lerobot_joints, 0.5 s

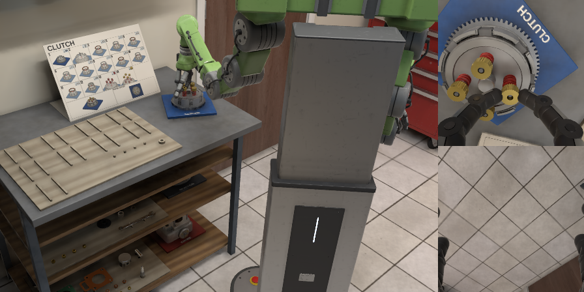R joints 20 -32 51 99 105 165 -6, 349 -297 85, 0 0 -100, 0 100 0, 126, tips 18 -74 147, 18 74 147, -18 74 147, -18 -74 147. L joints 30 26 13 77 113 156 55, 514 444 103, 1 0 -100, -88 48 -1, 126, tips 18 103 129, 18 -104 128, -18 -15 148, -18 15 147. Torso joints 748. Base. Camera -1206 246 976, 83 3 -55, 6 -100 3
{"right_j1.pos": 20.4, "right_j2.pos": -32.0, "right_j3.pos": 51.1, "right_j4.pos": 99.2, "right_j5.pos": 104.8, "right_j6.pos": 165.0, "right_j7.pos": -5.7, "right_grip.pos": 100, "right_thumb_x.pos": 18.4, "right_thumb_y.pos": -73.8, "right_thumb_z.pos": 146.7, "right_index_x.pos": 18.4, "right_index_y.pos": 73.7, "right_index_z.pos": 146.7, "right_middle_x.pos": -18.4, "right_middle_y.pos": 73.6, "right_middle_z.pos": 146.7, "right_ring_x.pos": -18.4, "right_ring_y.pos": -73.6, "right_ring_z.pos": 146.7, "left_j1.pos": 29.8, "left_j2.pos": 25.7, "left_j3.pos": 12.9, "left_j4.pos": 77.4, "left_j5.pos": 113.5, "left_j6.pos": 156.0, "left_j7.pos": 54.7, "left_grip.pos": 100, "left_thumb_x.pos": 18.4, "left_thumb_y.pos": 103.2, "left_thumb_z.pos": 128.6, "left_index_x.pos": 18.4, "left_index_y.pos": -104.2, "left_index_z.pos": 127.7, "left_middle_x.pos": -18.4, "left_middle_y.pos": -15.5, "left_middle_z.pos": 147.6, "left_ring_x.pos": -18.4, "left_ring_y.pos": 14.7, "left_ring_z.pos": 147.5, "t1.pos": 747.5, "forward.pos": 0.0, "left.pos": 0.0, "turn_left.pos": 0.0}

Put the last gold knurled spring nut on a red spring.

{"right_j1.pos": 20.4, "right_j2.pos": -32.0, "right_j3.pos": 51.1, "right_j4.pos": 99.2, "right_j5.pos": 104.7, "right_j6.pos": 165.0, "right_j7.pos": -5.6, "right_grip.pos": 100, "right_thumb_x.pos": 18.4, "right_thumb_y.pos": -73.8, "right_thumb_z.pos": 146.7, "right_index_x.pos": 18.4, "right_index_y.pos": 73.6, "right_index_z.pos": 146.7, "right_middle_x.pos": -18.4, "right_middle_y.pos": 73.6, "right_middle_z.pos": 146.7, "right_ring_x.pos": -18.4, "right_ring_y.pos": -73.6, "right_ring_z.pos": 146.7, "left_j1.pos": 30.2, "left_j2.pos": 24.4, "left_j3.pos": 15.7, "left_j4.pos": 75.4, "left_j5.pos": 114.2, "left_j6.pos": 154.6, "left_j7.pos": 39.3, "left_grip.pos": 100, "left_thumb_x.pos": 18.4, "left_thumb_y.pos": 103.2, "left_thumb_z.pos": 128.5, "left_index_x.pos": 18.4, "left_index_y.pos": -104.9, "left_index_z.pos": 126.0, "left_middle_x.pos": -18.4, "left_middle_y.pos": -2.8, "left_middle_z.pos": 142.8, "left_ring_x.pos": -18.4, "left_ring_y.pos": 2.4, "left_ring_z.pos": 142.6, "t1.pos": 747.5, "forward.pos": 0.0, "left.pos": 0.1, "turn_left.pos": 0.0}
